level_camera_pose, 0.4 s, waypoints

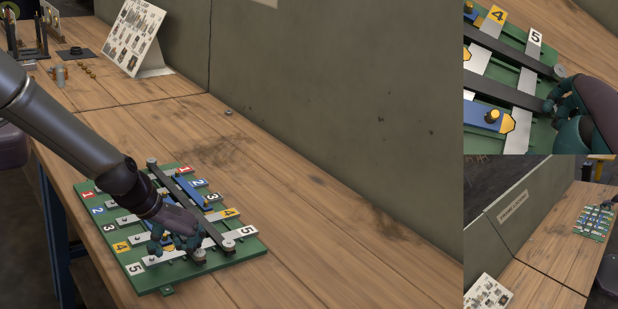R -79 664 859, 1 100 1, 96 -1 27, 35, tips 15 10 114, 16 76 114, 6 44 74, -10 41 66, -21 39 60. Base. Camera 702, 2 45 89, 100 -5 0
R480666465501600501596499527035t500500500i500500500m500500500r500500500l500500500 B500500500

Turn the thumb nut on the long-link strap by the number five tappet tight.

R489667462500600500596500527025t501508493i501499494r500500499 B500500501
